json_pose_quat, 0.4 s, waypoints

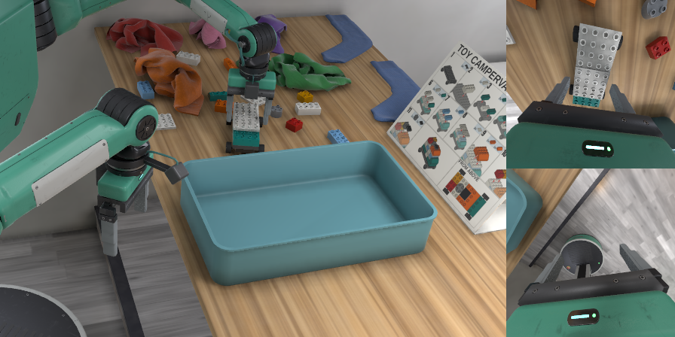R 505 -204 226, 0 0 -100, 0 -100 0, 110. L 535 456 74, 0 0 -100, 96 29 -1, 79. Base. Camera 891 -1080 1025, -17 80 -57, 96 27 10
{"right": {"position": [0.505, -0.204, 0.226], "rotation": [0.000, 1.000, 0.000, -0.001], "gripper": 0.110}, "left": {"position": [0.535, 0.456, 0.074], "rotation": [0.001, -0.595, -0.804, 0.003], "gripper": 0.079}, "base": [0.000, 0.000, 0.000]}

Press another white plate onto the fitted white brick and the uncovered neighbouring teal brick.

{"right": {"rotation": [0.001, 1.000, 0.000, -0.002]}, "left": {"position": [0.535, 0.456, 0.087]}}
